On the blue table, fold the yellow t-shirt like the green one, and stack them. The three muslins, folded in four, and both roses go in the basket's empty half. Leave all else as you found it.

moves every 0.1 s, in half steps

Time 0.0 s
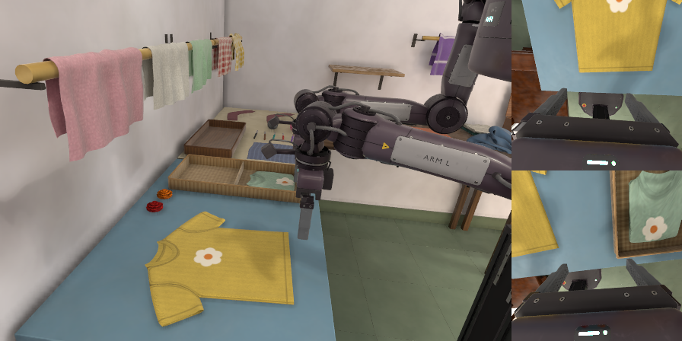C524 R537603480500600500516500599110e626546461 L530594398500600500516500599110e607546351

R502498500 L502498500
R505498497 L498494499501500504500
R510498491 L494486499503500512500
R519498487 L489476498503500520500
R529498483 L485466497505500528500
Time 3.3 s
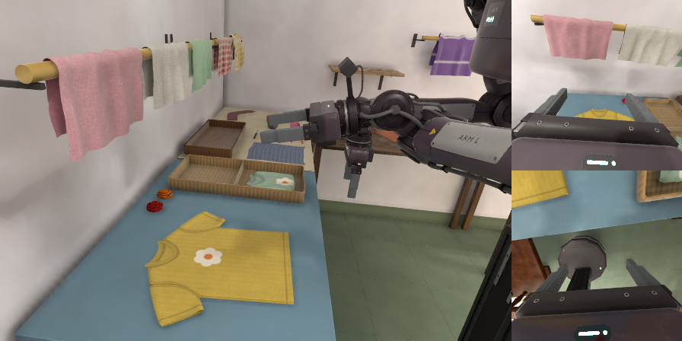C524 R571602459500600500516500599110e662540459 L506544398404524516516500599110e577526313

hold
hold
R500500500 L502500500
R494500499500494500500 L504508499495504497500
R487502497500486500493 L506518499490510492493
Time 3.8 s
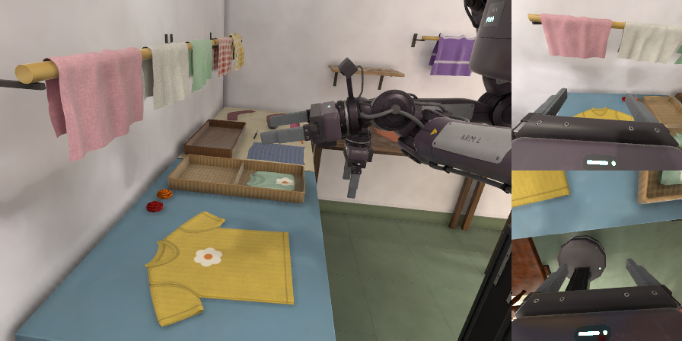C524 R570602458500600500513500599110e661540459 L506545398405526517519502598110e578525312

R478502493500478500500 L508530498483516490500
R473504490500474500489 L509540496478520487489
R469504491500470500500 L511544495478522485500
R469504491500470500492 L511542495478522485484
R469504491500470502500 L511542495477524483500
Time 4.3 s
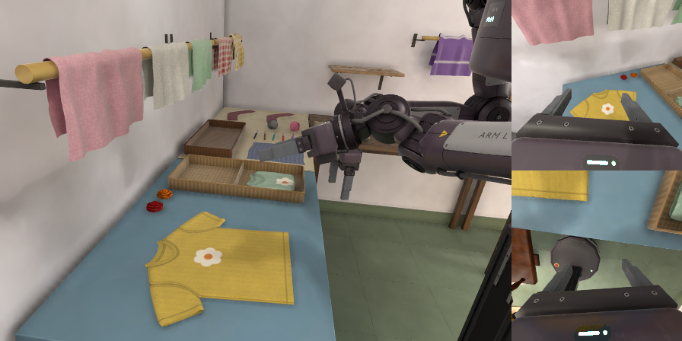C524 R562603456500600500486500599094e653543459 L508557397414543528538518591094e578517302

R469504491500470502496 L511542495477524483496
R469504493500470500500 L513542495478522485500
R469504493498472500495 L513542495478522485495
R469504491498472500500 L513544495477524483500e493476487
R469502491500470500496 L513544495475524483495
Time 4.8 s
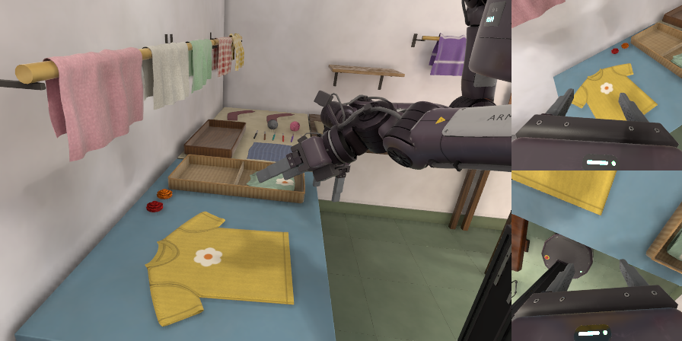C524 R553605453500600500459500591080e643545459 L511569395429562534560528575080e579510295

R469502491500470500500 L511542493476522485500
R469504493500470500495 L513542495478522485496
R469504493500470502500 L515542494477522483500
R469504493500472502496 L515544492477524483495
R469504493500472500500 L513542493477524483500
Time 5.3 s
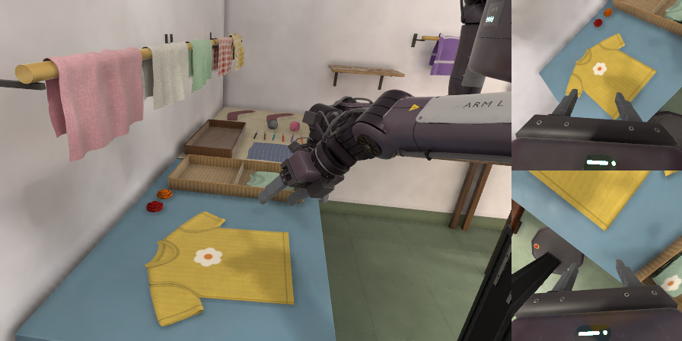C524 R544606451500600500435500576072e633546460 L514581393446578532578532553071e576509297

R469504491498470500495 L513542493475522483496
R469504491498470500500 L512542491476522485500
R471504493500470500496 L514540490478522485495
R471502493500470500500 L514540490477522483500
R469502493500472500495 L512540491476522485496
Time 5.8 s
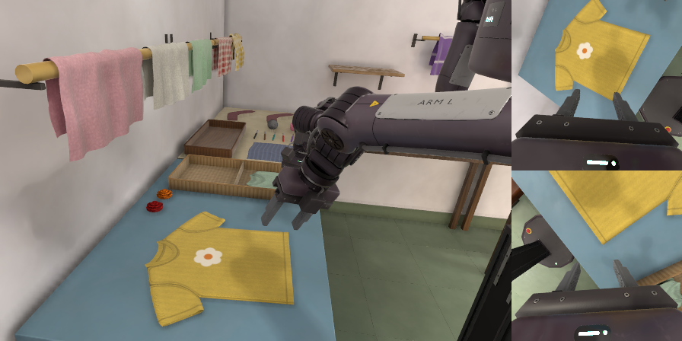C524 R535608448500600500416500554058e622545461 L516593390465591522592528528058e570511304

R467504492500472502500 L514540490476522485500
R469504491500470502496 L512540491476522485495e468504545
R471504493500470500500 L512540489475522483500
R469504493498472500496 L512538489477522483496
R473512492498472500500 L512544491480520484500
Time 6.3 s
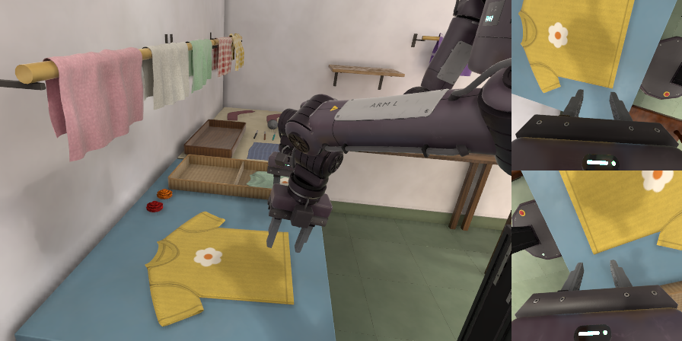C524 R525610446500600500404500528050e611543463 L519605387483598507599517502049e562513315

R480524493500472500500 L510552491484516485500
R489546498500476500500 L509566496490508486500
R498564500500480502496 L508578498494502485497
R502566501500484502500 L506574501497500486500
R503556503498488500500 L504560501498500490500
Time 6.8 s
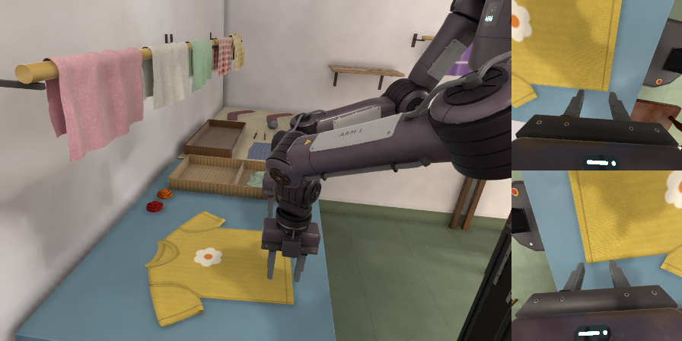C524 R523625445500600500400500508046e603539468 L520624386497600500600503496046e560519329

R502538501498490500500 L506544499499500494500
R504524501500494502500 L506528499499500496500
R504510499500496502500 L502512500
hold
R502498501500500500500
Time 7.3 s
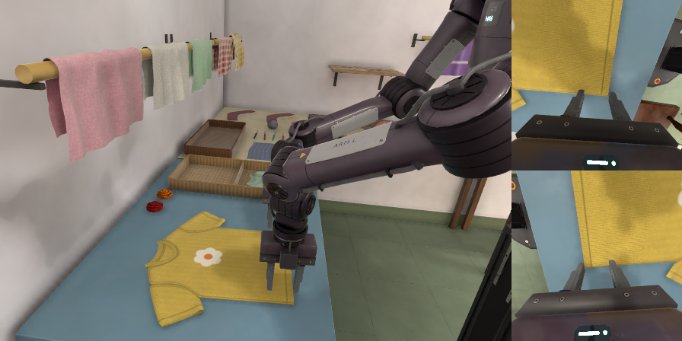C524 R523629445500600500400500504046e600538469 L521629386500600500600500496046e560521335

hold
L502498500
hold
R502500500 L502500500
R502502500 L502504500
R502506500 L504508501
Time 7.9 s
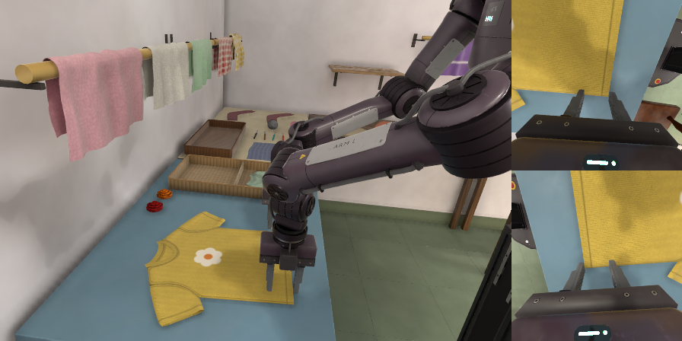C524 R523630445500600500400500504046e600538469 L521630386500600500600500496046e560521335

R502510500 L504510501
R504514501 L502512500
R504514501 L502514500
R504514499 L504514501
R504512499 L504514499
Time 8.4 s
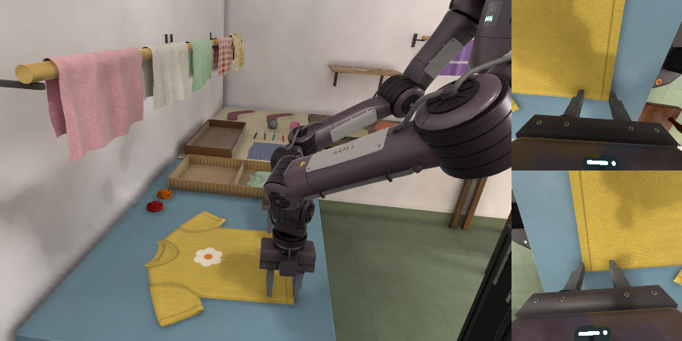C524 R523635445500600500400500504046e598537468 L521634386500600500600500496046e561522337

R502512501 L502512500
R502510500 L502510500
R502508500500500500497 L504508501
R502504500500500500509 L504504499500500500497
R504504501 L504504499500500500496
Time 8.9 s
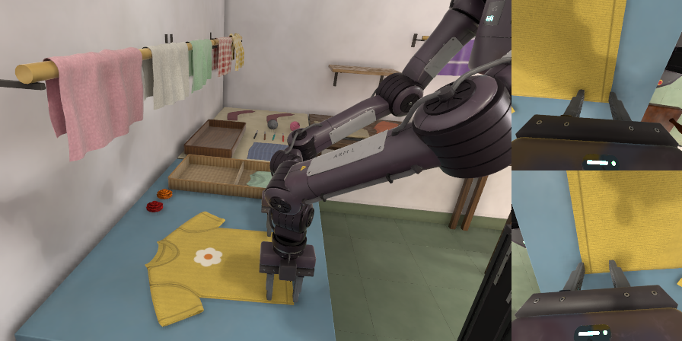C524 R523636445500600500400500504045e596536467 L521636386500600500600500496046e561523339

L502504500500500500509
hold
hold
L502504500
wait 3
R504504501500500500494 L504504499500500500494
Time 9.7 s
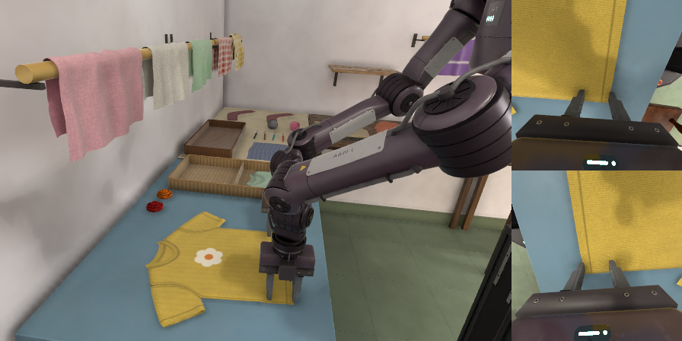C524 R523636445500600500400500504045e596536467 L521636386500600500600500496045e561523340

hold
R504504501500500500494 L502504500500500500494
hold
hold
hold
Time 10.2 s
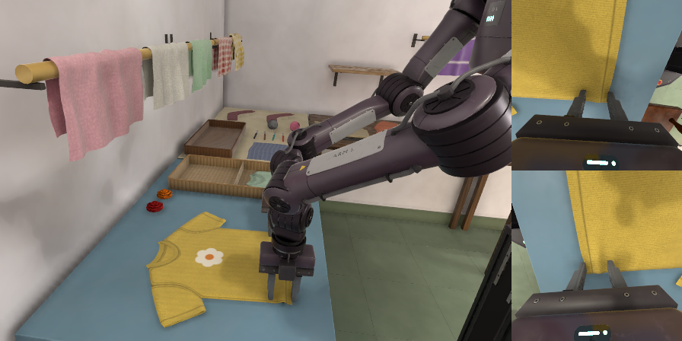C524 R523636445500600500400500504039e596536467 L521637386500600500600500495039e561523340

R504504501500500500494 L502504500500500500494
hold
hold
L503504497
hold
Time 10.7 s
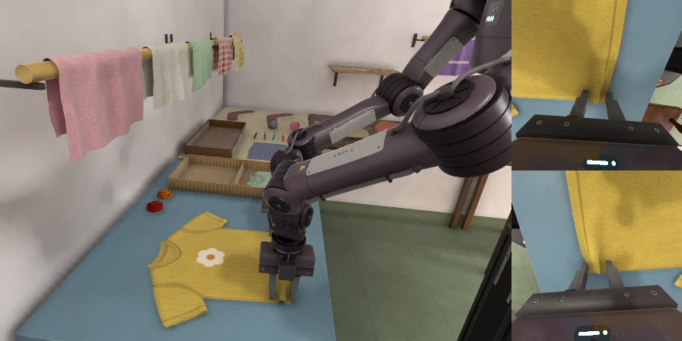C524 R523636445500600500400500504033e596536467 L521636386500600500600500495033e561523340

hold
R504504501500502500494 L503504497498498500494
hold
L503504497500500500500
hold
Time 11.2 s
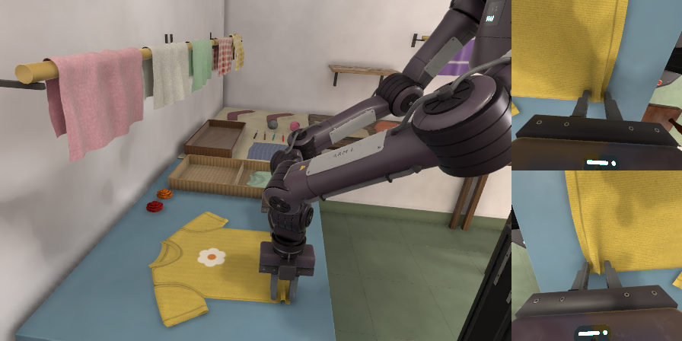C524 R523636445500600500400500504027e596536467 L521636386500600500600500496028e561523340

hold
hold
R504504501500500500495 L501504498500500500495
hold
hold
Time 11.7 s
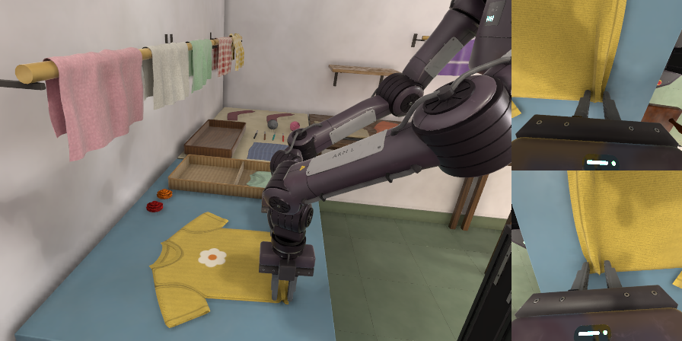C524 R523636445500600500400500504027e596536467 L521636387500600501600500496023e561523340

hold
hold
hold
R504504501500500500494 L503502497498500500494
hold
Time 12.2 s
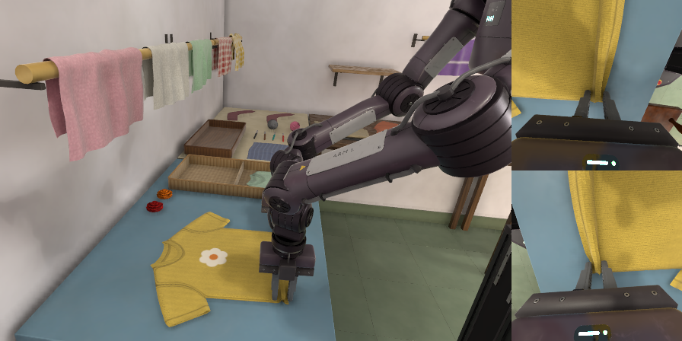C524 R523636445500600500400500504017e596536467 L521636386500600500600500495023e561523340

hold
R505502503
hold
hold
R504504501500500500495 L501502498500498500494
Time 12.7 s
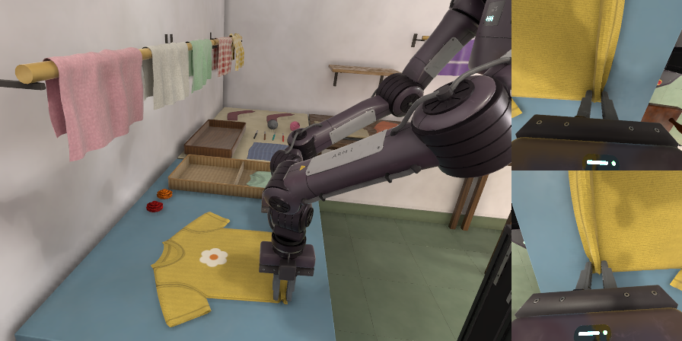C524 R523636445500600500400500504017e597536467 L521636386500600500600500496012e561523340

hold
R505502503500500500494
hold
hold
hold
R504502501500500500494 L503502497498500500494
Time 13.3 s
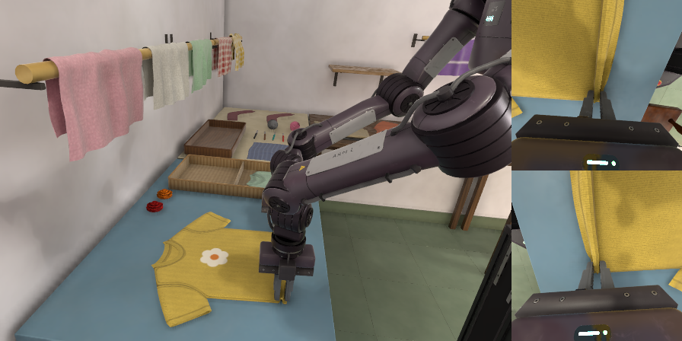C524 R523636445500600500400500504011e597536467 L521636387500600500600500496011e561523340

R504502501500500500494 L503502497498500500494
L503502497500500500494
hold
L503502497500500500495
hold
hold
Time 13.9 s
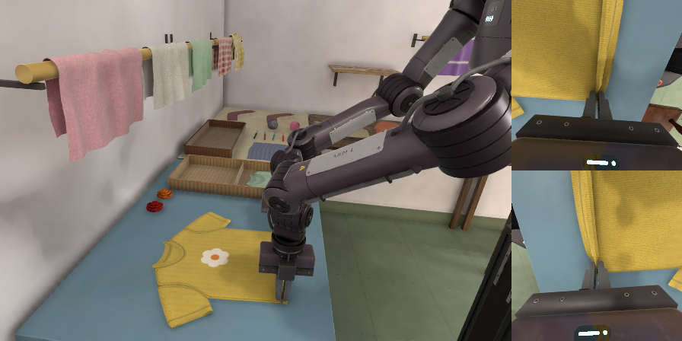C524 R523636445500600499400500504004e597536467 L521636386500600500600500496004e561523340

hold
L503502497500500500490
hold
hold
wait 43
Re498502492
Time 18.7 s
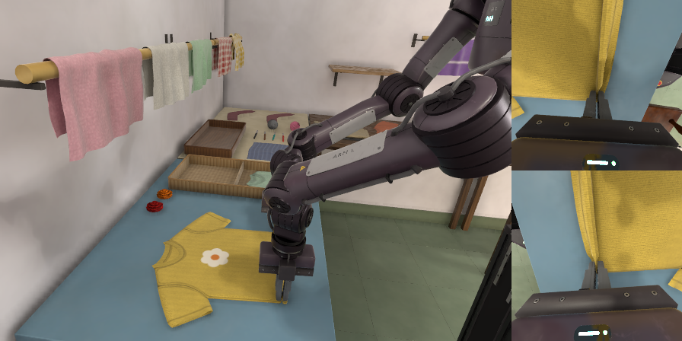C524 R523636445500600499400500504004e597536467 L521636386500600501600500496003e561523339

Re508508484
Re515510478
Re514510474
Re512508472
Re509506471
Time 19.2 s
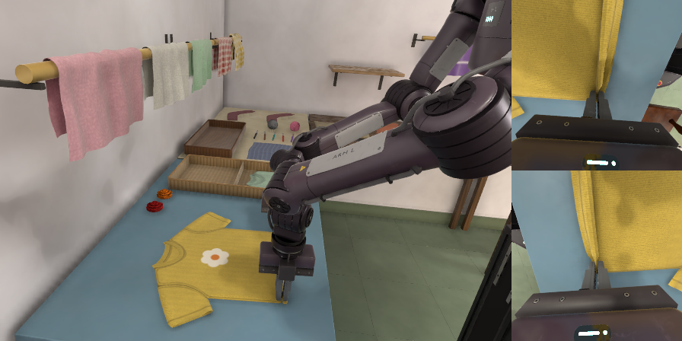C524 R523636445500600499400500504004e602539462 L521636386500600501600500496003e561523339

R504498501 L503498497
R502488501 L501488498
R499476504e505502495 L498474500
R495462505 L495460503
R495454503 L492454502
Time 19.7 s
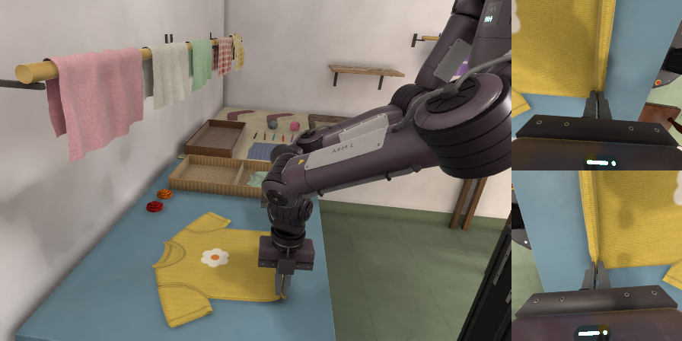C524 R522632445500600499400500504004e605541459 L520632387500600500600500496003e560522336

R493452504502502501500 L490452502499502502500
R493452504501502504500 L490452502499502504500
R491454504501502504500 L491452504501502504500
R491454504501502506500 L487452505501502504500e485480489
R491454504499500506500 L487454505499500506500
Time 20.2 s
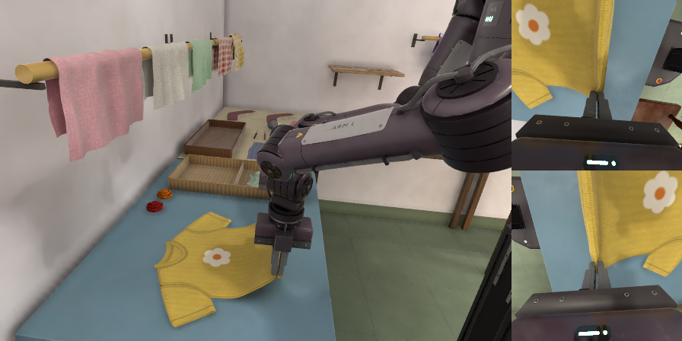C524 R519619446496600501400496505004e609542460 L516619387497600501600503495003e558517331

R491454504499500506500 L488454503499500506500
R489452505501502506500 L489452505499502506500
R491454504501502506500 L486454503499502506500
R491454504499502504500 L487454505
R491454504499502504500 L487454505501502504500
